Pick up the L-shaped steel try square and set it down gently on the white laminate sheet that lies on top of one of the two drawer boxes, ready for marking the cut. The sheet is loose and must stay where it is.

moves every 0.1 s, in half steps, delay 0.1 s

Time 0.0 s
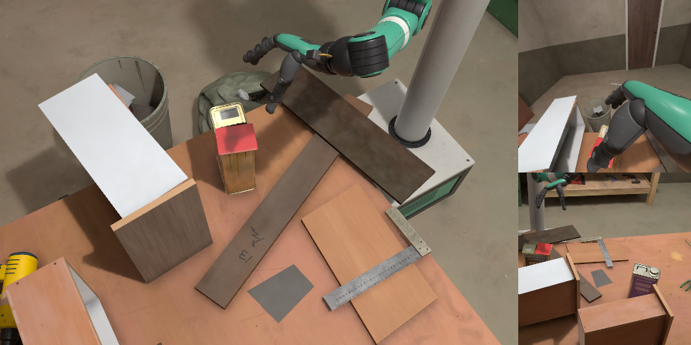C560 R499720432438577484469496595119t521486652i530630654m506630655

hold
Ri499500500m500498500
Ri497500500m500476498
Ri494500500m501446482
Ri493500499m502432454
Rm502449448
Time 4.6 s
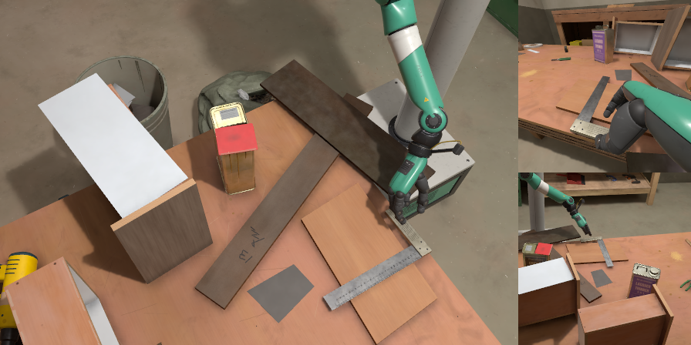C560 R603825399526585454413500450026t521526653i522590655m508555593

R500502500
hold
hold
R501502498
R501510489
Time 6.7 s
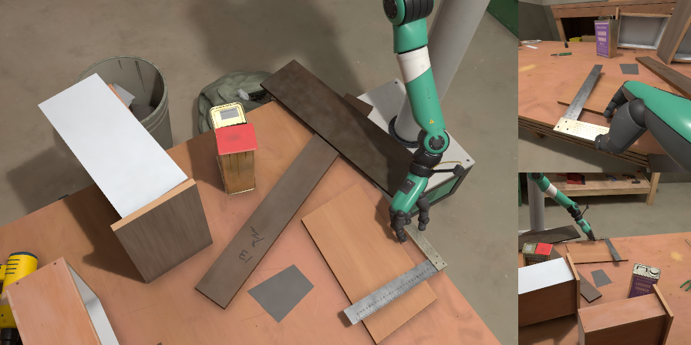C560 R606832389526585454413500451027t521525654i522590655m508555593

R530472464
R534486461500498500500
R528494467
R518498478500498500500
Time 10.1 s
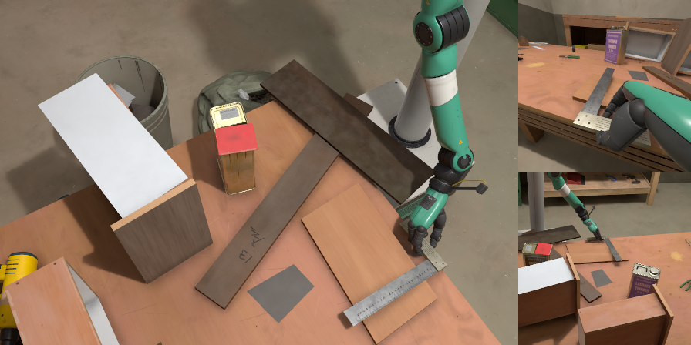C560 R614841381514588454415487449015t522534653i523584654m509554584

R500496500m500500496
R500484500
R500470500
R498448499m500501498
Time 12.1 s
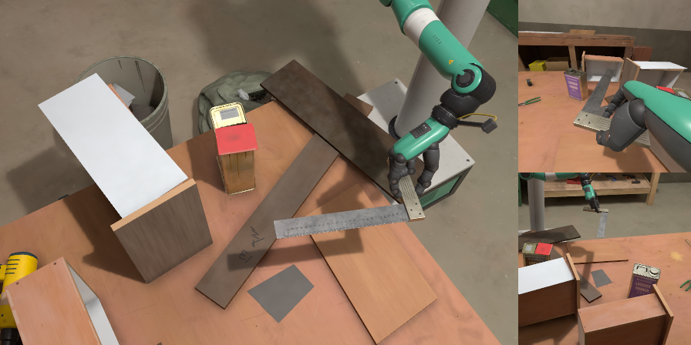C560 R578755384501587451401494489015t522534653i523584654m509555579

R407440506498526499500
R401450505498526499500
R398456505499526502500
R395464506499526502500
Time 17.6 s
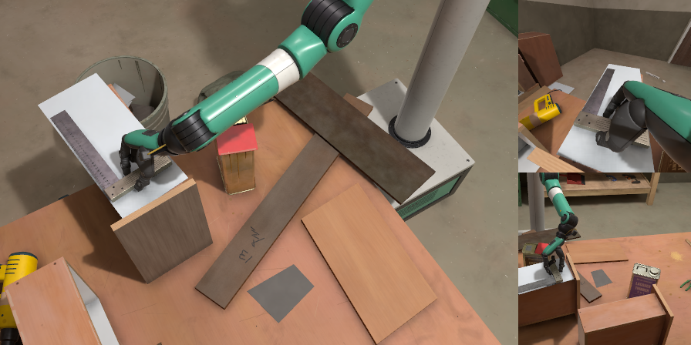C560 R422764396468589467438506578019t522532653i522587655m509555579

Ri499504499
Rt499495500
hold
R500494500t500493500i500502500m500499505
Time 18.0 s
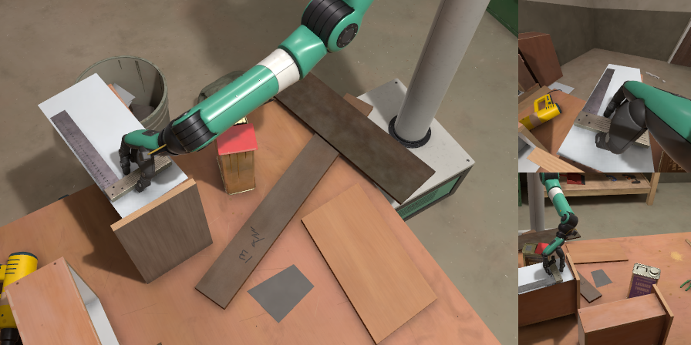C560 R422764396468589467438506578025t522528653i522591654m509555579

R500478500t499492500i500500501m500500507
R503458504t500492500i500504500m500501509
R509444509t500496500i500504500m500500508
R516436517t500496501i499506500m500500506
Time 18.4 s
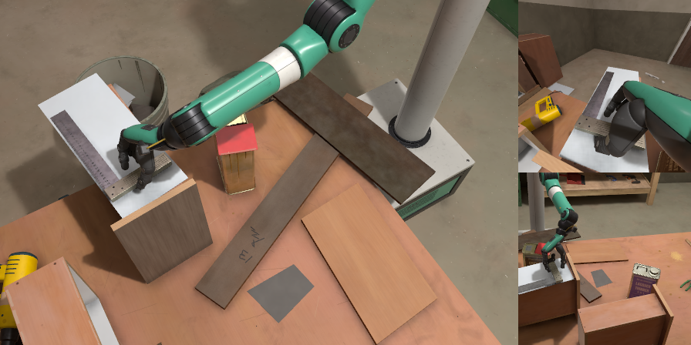C560 R424756397468589467438506578035t521520653i522594654m509555588

R525428526t500496500i499506500m500499504
R533434533t500496500i500505500
R533444533t500494500i500506500
R526456527t500497500i500503500m500500501
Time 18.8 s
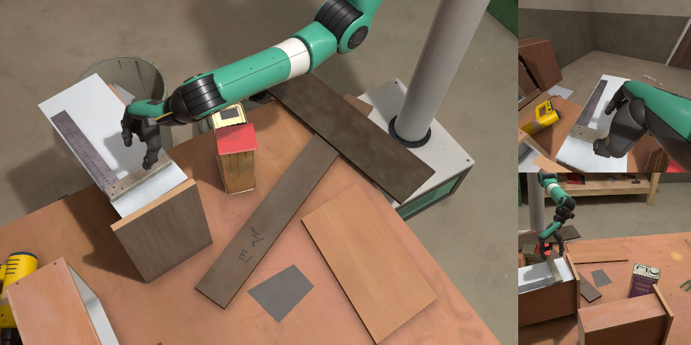C560 R430741404468589467438506578042t521515653i521601654m509554592

R518468521t500493500i500507500
R511480513
Rt500495500
hold
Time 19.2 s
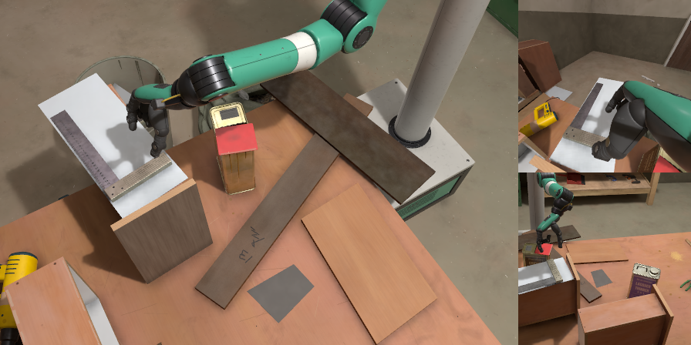C560 R433736407468589467438506578052t521508653i521608654m509554593

hold
hold
hold
hold
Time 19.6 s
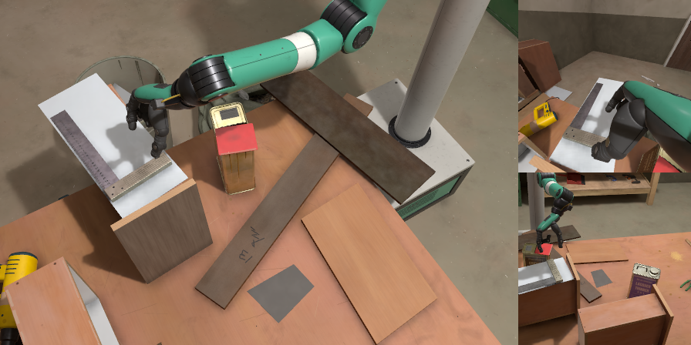C560 R433736407468589467438506578053t521508653i521608654m509554593

hold
hold
hold
hold
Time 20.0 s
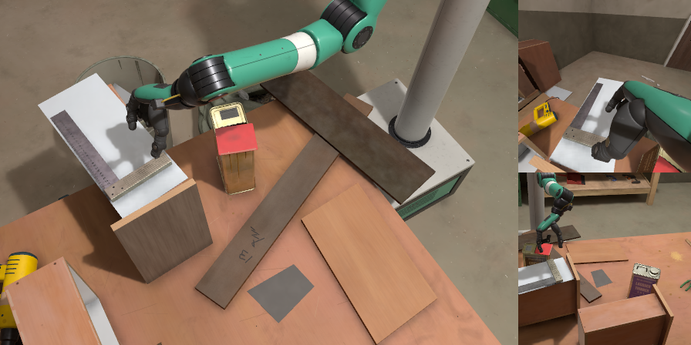C560 R433736407468589467438506578053t521508653i521608654m509554593

done
